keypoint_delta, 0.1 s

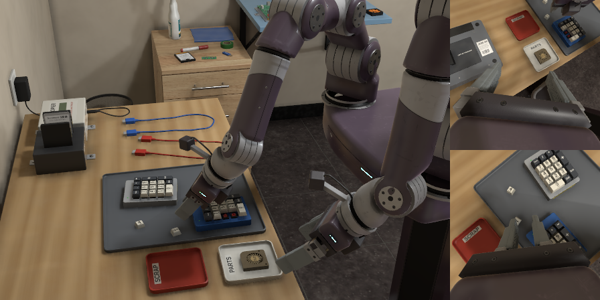R -84 726 995, -51 82 26, 34 -8 94, 31. L 124 654 776, -61 73 30, 48 3 88, 94. Base. Camera 791, 0 51 86, 100 0 0

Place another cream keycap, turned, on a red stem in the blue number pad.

R484507479501492542529496527 L500500500 B500500500
